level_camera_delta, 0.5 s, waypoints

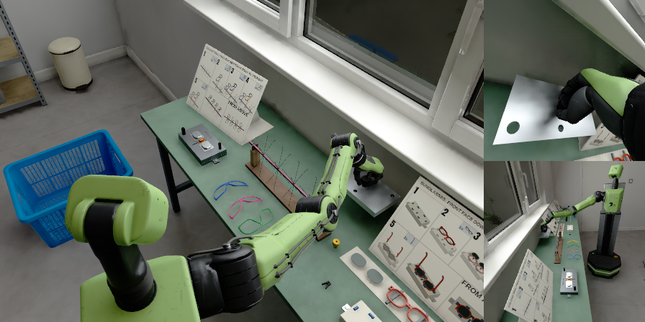R 382 1005 935, 0 100 0, 99 0 17, 19, tips 15 29 124, 24 63 125, 6 63 125, -10 43 56. Base. Camera 1151, -2 69 72, 100 3 0

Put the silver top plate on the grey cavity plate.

R491438504501501502485t502518494i498490497m499492496r500500500
